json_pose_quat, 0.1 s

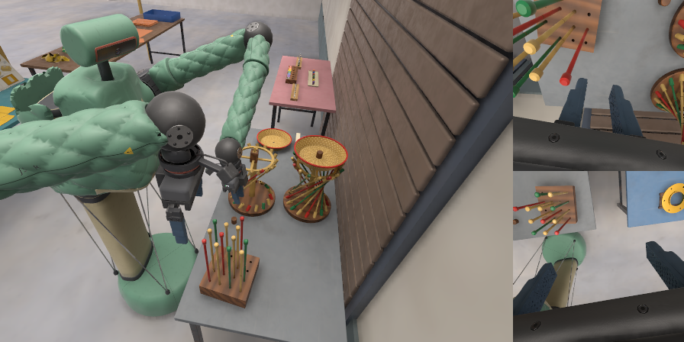R 496 -551 1446, 0 0 -100, 0 -100 0, 110. L 554 -208 1134, 18 -4 -98, 27 96 1, 29. Base. Camera 631 -890 1868, -2 75 -66, 100 8 5
{"right": {"position": [0.496, -0.551, 1.446], "rotation": [0.001, -1.000, 0.000, 0.001], "gripper": 0.110}, "left": {"position": [0.554, -0.208, 1.134], "rotation": [0.092, 0.134, 0.987, -0.008], "gripper": 0.029}, "base": [0.000, 0.000, 0.000]}

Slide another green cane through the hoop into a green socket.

{"right": {"position": [0.495, -0.551, 1.446], "rotation": [0.000, -1.000, 0.000, 0.001]}, "left": {"position": [0.517, -0.247, 1.139], "rotation": [0.130, 0.133, 0.982, -0.017]}}
